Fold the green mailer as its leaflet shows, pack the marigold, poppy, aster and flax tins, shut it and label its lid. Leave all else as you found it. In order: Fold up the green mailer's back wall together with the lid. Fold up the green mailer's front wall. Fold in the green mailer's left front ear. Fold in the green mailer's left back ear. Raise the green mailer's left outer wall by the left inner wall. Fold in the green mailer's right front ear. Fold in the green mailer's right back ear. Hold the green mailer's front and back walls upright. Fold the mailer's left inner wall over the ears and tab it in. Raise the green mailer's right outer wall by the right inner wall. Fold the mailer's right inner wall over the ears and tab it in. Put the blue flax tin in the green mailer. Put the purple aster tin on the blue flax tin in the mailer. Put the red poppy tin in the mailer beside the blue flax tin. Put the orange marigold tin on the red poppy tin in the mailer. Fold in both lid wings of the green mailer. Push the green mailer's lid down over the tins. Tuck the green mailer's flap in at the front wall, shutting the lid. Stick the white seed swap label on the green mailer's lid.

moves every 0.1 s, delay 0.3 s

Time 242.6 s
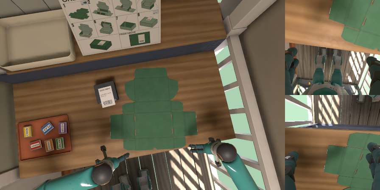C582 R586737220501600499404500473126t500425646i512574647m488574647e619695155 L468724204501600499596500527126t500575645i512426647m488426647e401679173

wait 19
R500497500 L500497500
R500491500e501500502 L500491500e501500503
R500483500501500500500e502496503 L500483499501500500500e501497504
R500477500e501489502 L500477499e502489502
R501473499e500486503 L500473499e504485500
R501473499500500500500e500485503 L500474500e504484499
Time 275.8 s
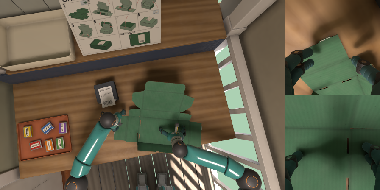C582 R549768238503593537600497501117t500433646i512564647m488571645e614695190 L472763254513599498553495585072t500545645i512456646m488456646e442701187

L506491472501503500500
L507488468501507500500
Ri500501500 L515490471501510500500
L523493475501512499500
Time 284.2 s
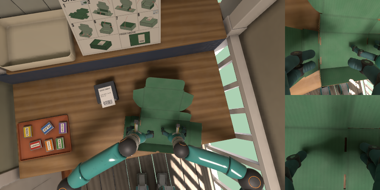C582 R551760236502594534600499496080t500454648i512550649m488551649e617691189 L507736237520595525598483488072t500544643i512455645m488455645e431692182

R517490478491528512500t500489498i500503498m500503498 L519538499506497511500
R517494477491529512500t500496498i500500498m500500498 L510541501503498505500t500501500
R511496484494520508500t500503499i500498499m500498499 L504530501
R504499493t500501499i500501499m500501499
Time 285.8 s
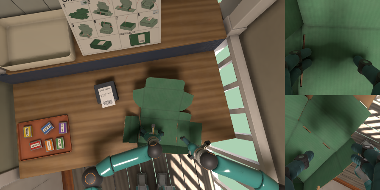C582 R567750214485598512552518416071t500456645i512543646m488543646e643687174 L518768237499594535600504492079t500548645i512452647m488452646e449706188

R498531503 Lt500502500
R497521504e496508504
R499508503 Lm500501502
Lt500503501m500501502
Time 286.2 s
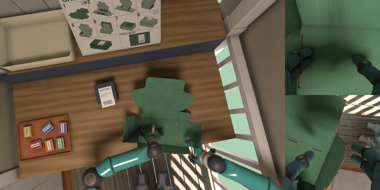C582 R569759210478597509531515406071t500455645i512543646m488544646e647692170 L518768237500593535600503492079t500548645i512452647m488451646e449706188

hold
R500500501 Lm500501502
hold
R500500502
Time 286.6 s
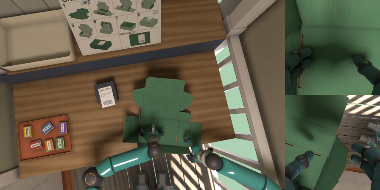C582 R569761211478597509531515406071t500455645i512543646m488544646e647692170 L518767237499594535600504492079t500548646i512452647m488452647e449706188

R500500503 Lt500504500m500501501
hold
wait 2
R500508504
R500513509
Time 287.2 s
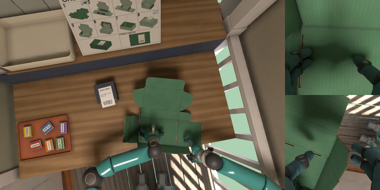C582 R569761211478597509531515406071t500455645i512543646m488544646e647692170 L518767237499594535600504493079t500548645i512452647m488452647e449706188

R501504519 Lt500504500
R501491529
R496486533
R489488532 Lt500505501
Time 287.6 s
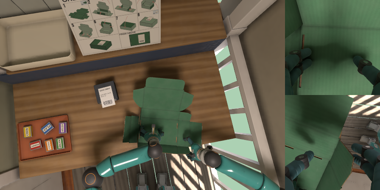C582 R569764215478597508531515406071t500455645i512543646m488544646e645694172 L518767237499594535600504493079t500548645i512452647m488452647e449706188

R481492529
R474497525
R468502518m500497500 Lm500500501
R466506510 Lt500505500
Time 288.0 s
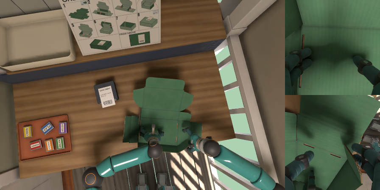C582 R565759228478597508531515406072t500455645i512544646m488546646e637694178 L518767237499594535600504493079t500549646i512452647m488452647e449706188

R467511500
R470515493
R477514487m500498501
R485510486
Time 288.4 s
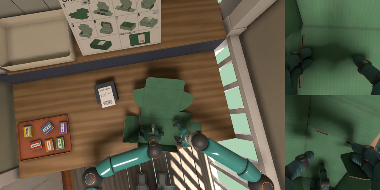C582 R550760232479597509531515406071t500455645i512544646m488544646e625697185 L518767237499594535600504492079t500549646i512452647m488452647e449706188

R493506492
R500502499m500501500 Lm500499501
R516493513e508491497 Lt500506500
R533485522m500502500
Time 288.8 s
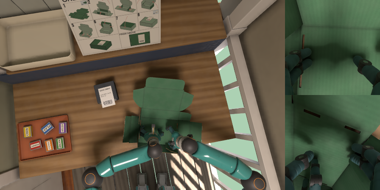C582 R543765227479597509531516406070t500455645i512544646m488542647e622699186 L518767237499594535600504493079t500549646i512452647m488452647e449706188

R545484516
R551490504
R553496500498498498500
R553500502497496495500 Lt500506499
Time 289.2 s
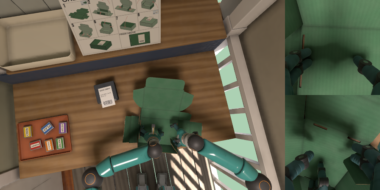C582 R555760232479597509531515406071t500455645i512544646m488543647e629695184 L517767237499594535600504493080t500549646i512452647m488453647e449706188

R551504509496495493500 Lm500498501
R547507518495495493500
R533514532
R514518544499499498500
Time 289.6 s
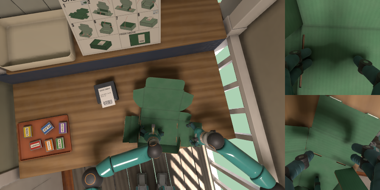C582 R581759235485599503537509408071t500455645i512544646m488543647e639692177 L518768237499594535600504493081t500550645i512452647m488452647e449706188

R492517542500499499500
R475511531 Lt500504501
R477503505
R486496481501499499500
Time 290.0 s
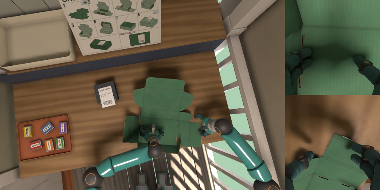C582 R584765250487599500540505408071t500455645i512544646m488543647e628696184 L518768237498594535600504493081t500550645i512452647m488452647e450706188

R490490472501496500500
R485486473501492500500 Lm500498500
R477487478501489500500
R471491485501488500500
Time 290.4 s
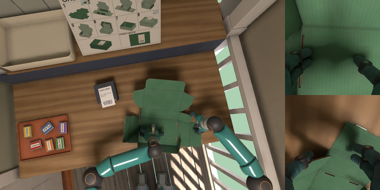C582 R579763244488599501542506410072t500455645i512544646m488543647e629695183 L518767237499594535600504493080t500549646i512452647m488452647e449706188

R468498492501487500500e486497509
R467505499501487500500 Lm500499501
R468511507501491500500
R471515512500495500500
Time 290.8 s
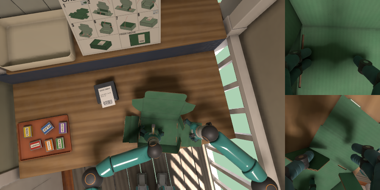C582 R567759237488599501557508419071t500455645i512544646m488543647e628693184 L518768237500594535600503492080t500549646i512452647m488452646e449706188

R479515515
R486512516t500498500
R493507511
R501501503
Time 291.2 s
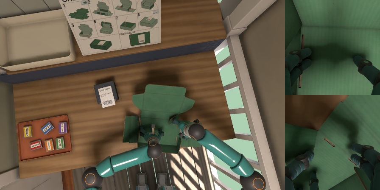C582 R554765241488599501565508424071t500456645i512544646m488543647e616697189 L518767237499594535600503492080t500549646i512452647m488452646e449706188

R517491489500501500500t500498501 Lt500504500m500499502
R532482479500503500500
R543484484498508501500
R545493494496513503500t500501500
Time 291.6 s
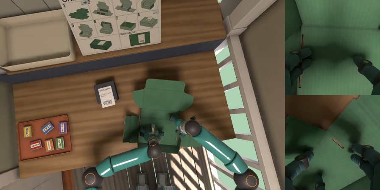C582 R558763239488599501564509424073t500454646i512544646m488543647e617696189 L518767237499594535600504492080t500550646i512452647m488452646e449706188

R531505501493520507500
R512512504489525512500
R501517504487527515500
R497516504489526514500 Lm500498501
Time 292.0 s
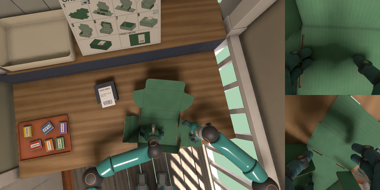C582 R573760236483598499547507412072t500454646i512544646m488543647e632694181 L518767237499594535600504493080t500549645i512452647m488452647e449706188

R498510503493516508500
R499504502498505503500
Lm500498500
hold
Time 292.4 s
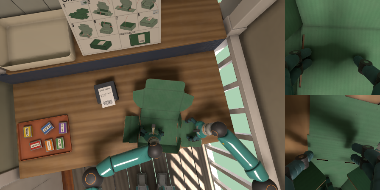C582 R572766237463593493514498401072t500454646i512544646m488543647e634701179 L518767237499594535600504493080t500549645i512452647m488452647e449706188

hold
hold
Lt500503500
R500502501
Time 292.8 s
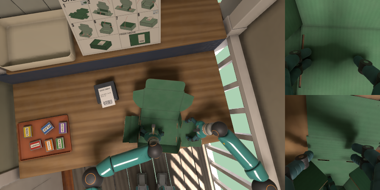C582 R572766237463593494514499401072t500454646i512544646m488543647e634701179 L518768237499594535600504492080t500549645i512452647m488452646e449706188

hold
Lm500499501
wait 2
Rt500497500i500503501m500504500
Rt500482499i500518500m500519499
Rt500463493i500534495m500537494
Rt500453484i500548485m500549484
Rt500462481i500541482m500537484
Rm500522487
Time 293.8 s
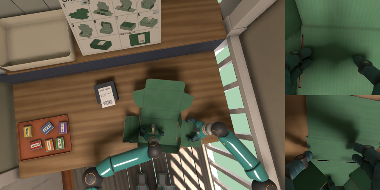C582 R572766237463593494514499401108t500436645i512561647m488562647e634701179 L518768237499594535600504492080t500549645i512452647m488452646e449706188

Rt500493494m500511492 Lm500499502
Rt500495494i500504497m500506496 Lt500502501
hold
R498503502499500502500
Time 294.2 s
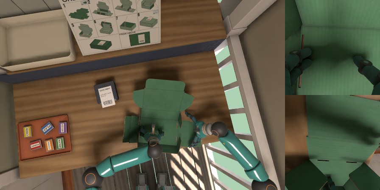C582 R572766237463593494514499401126t500401630i512600630m488598631e634701179 L518768237499594535600504492080t500549645i512452647m488452646e449706188

R495507503498499505500 Lm500500501
R492509504498499507500 Lt500503500
R490509504498499508500
R489508502498499509500
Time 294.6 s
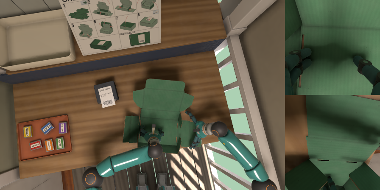C582 R571767237460591492515498401126t500400626i512603628m488603628e634702179 L518767237499594535600504493080t500549646i512452647m488451647e450706188

R487504499498500510500
R485501498499501511500
R484501498499501511500
R487501493499500511500 Lm500500501
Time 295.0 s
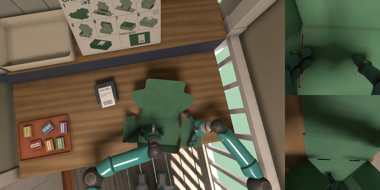C582 R565769237448585489516497401126t500400626i512603628m488603628e632708179 L518767237499594535600504493080t500549646i512452647m488452647e450706188

R492501484498500511500 Lm500500501
R494501483499503510500 Lt500502500m500500501
R491501490500508506500t500498499 Lm500500499
R489501497499512503500 Lm500501500
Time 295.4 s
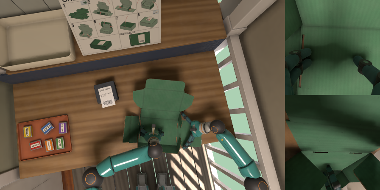C582 R560769235436576488515498401126t500399626i512603628m488603628e634713176 L518767237499594535600504493080t500549646i512452647m488452647e450706188

R488501499499513502500 Lm500501500
R491501499500510502500
R495501500500505502500m500499501
Lm500501501
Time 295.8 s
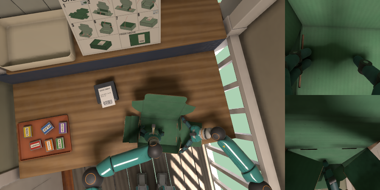C582 R556769231429571497502497400126t500397625i512603628m488603628e640714171 L518768237499594535600504492080t500549645i512452647m488452646e449706188

hold
Rt500501500m500497502
R497499502500501501500i500490506m500498502
R498497503500501504500t500503503i500498502m500497503 Lm500502502
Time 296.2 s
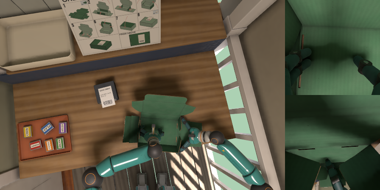C582 R555769230428569501496498400126t500397625i512603628m488604627e641715170 L518768237499594535600504492080t500549645i512452647m488451646e449706188

R498496503501501506500t500509507i500494504m500492506 L498512499499500501500
R498496503501502507500t500516511i500491507m500486510
R498495503501502507500t500518511i500488508m500485510
R498495503501501507500t500517510i500487508m500485510
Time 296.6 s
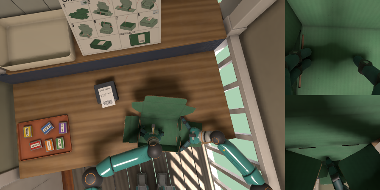C582 R555768230423564502495498400126t500401628i512597633m488601630e641716169 L518768237499594535600504492080t500549645i512452647m488452646e449706188

R497495503501500507500t500516509i500485506m500483509
R498496502501500507500t500515508i500486504m500483507
R498496502501501507500t500514508i500487505m500487506
R498494502501501507500t500508505i500492504m500497502
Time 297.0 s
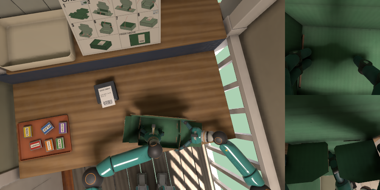C582 R555766231417555504494499400126t500415637i512583641m488586639e642720166 L518767237499594535600504492080t500549645i512452647m488452647e449706188

R498492503502500508500t500505503m500501500
R498492504502500508500t500501501i500494503m500502499 Lt500502501
R498494504501500507500t500499500i500497501m500503498 Lm500502501
R499494504501501507500t500498499i500499500m500503498 Lt500501501
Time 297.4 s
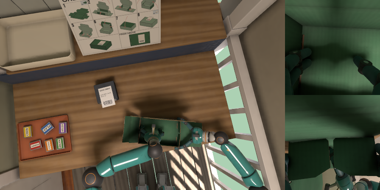C582 R555764231412547506493499400126t500415638i512583641m488585639e642724164 L518767237499594535600504492080t500549645i512452647m488452647e449706188

R500496504501501506500i500500499m500499500
Rt500499499i500501499m500499500
R500500502t500499499m500499501 L499509499t500501500
Ri500501500 L499503499
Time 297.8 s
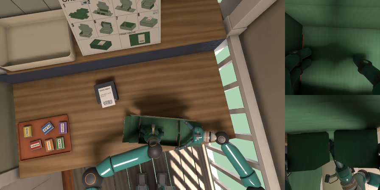C582 R554762232408538507492500400126t500412637i512586639m488588638e642727162 L518767237499593536600504493080t500549646i512452647m488452647e449706188

Ri500498501m500498501 L499491499
Rt500501501i500496503m500496503 L499475499m500501500
L500471500m500500499
Rm500496502 L500485500t500499500m500499499
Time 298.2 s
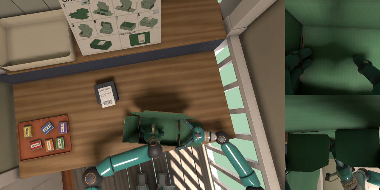C582 R554762233408538507492500400126t500410636i512587638m488589637e642727162 L517766237498594534600504492080t500550646i512452647m488453648e449705188

Rt500503502
Rm500498501
Rt500502501i500500499m500500501
Rm500501500
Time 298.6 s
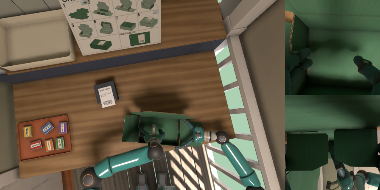C582 R554761233408538507492500400126t500410636i512585640m488586639e641727162 L517758237499594535600504492080t500549646i512452647m488453647e449701189

Ri500501499
R500501498t500501501 L499501499
hold
Ri500501500
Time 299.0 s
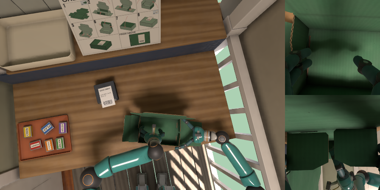C582 R554762233408538507492500400126t500411636i512586639m488588638e641727162 L517758237499594535600504492080t500549646i512452647m488452647e449701189

R500500500 L500500499
hold
L499498499t500496500i500504500m500504500
L495483492500500496500t500490493i500512489m500512489
L488467486500501492500t500489489m500512488
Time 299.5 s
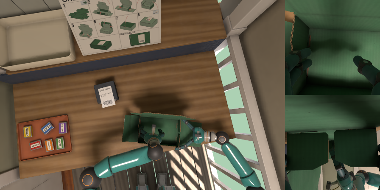C582 R554762232408538507492500400126t500411637i512587638m488588638e642727162 L517758236499594535600504492080t500549646i512452647m488453647e448701189

L476462490498502491500t500491488i500512486m500512486
L468465498495503490500t500490489i500511492m500510492
L463467503494504489500t500492493i500511495m500510496
L461470506494504489500i500509499m500506499
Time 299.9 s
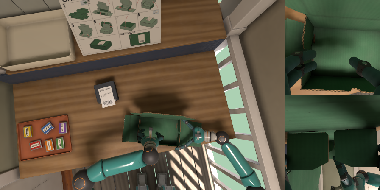C582 R554761232408538507492500400126t500411637i512587638m488588638e642727162 L512747232508594534599495491054t500537636i512466635m488467635e438696186

L458480509495502489500t500497500m500505500
L454491511497500490500t500497500m500504500
L453501513498498492500t500493501
L454509515498498493500t500495499i500501499m500501499
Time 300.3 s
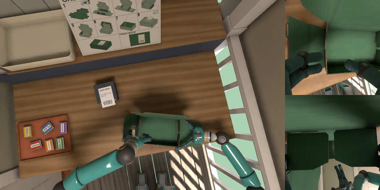C582 R554761232408538507492500400126t500411637i512587638m488588638e642727162 L495734235525593526597478487035t500529629i512477631m488476631e421691176

L455515515499497492500t500494498i500504498m500502498
L457519514500497490500t500501500i500501500m500501500
L464529511502497486500t500498499i500503499m500504499
L473536508503497483500t500500501i500498501m500500501
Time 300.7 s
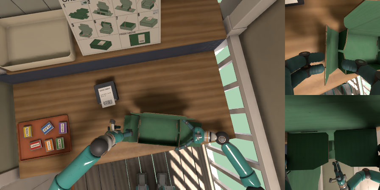C582 R554762232408538507492500400126t500411637i512587638m488588638e642727162 L473738241538589525593463492025t500522628i512480630m488479630e411693166

L484526504503497488500
Li500498501m500498501
hold
L501500500
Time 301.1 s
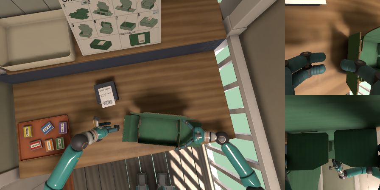C582 R554762232408538507492500400126t500411637i512587638m488588638e642727162 L463749244553579530584446494025t500522629i512479631m488480630e405701157

L502503501
L513514502499501497500
L526523502499501492500
L531516502502499490500
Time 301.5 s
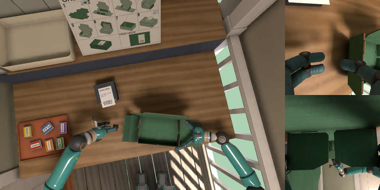C582 R554762232408538507492500400126t500411637i512587638m488588638e642727162 L464749245553579530584446493026t500522629i512479631m488479631e405701157

L531499501505496490500
L531490501506494491500
L532489502507493493500
L532491503508493495500
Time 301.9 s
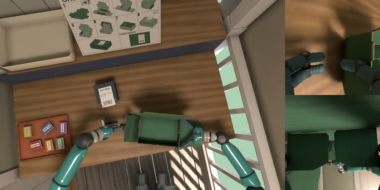C582 R554762232408538507492500400126t500411637i512587638m488588638e642727162 L476754246562571534577436493026t500522629i512479631m488479631e408709158

L531492503509492497500
L530495503510491499500
L529498503511491502500
L525502504512490506500
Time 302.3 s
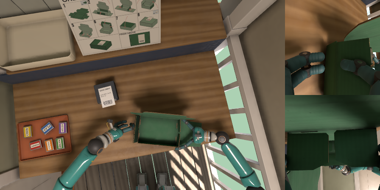C582 R554762232408538507492500400126t500411637i512587638m488588638e642727162 L490750247562562548573431494026t500522629i512479631m488479631e409710159

L519503506514489509500
L512504506512492514500
L506505503507496521500
L503507501503499525500t500501501
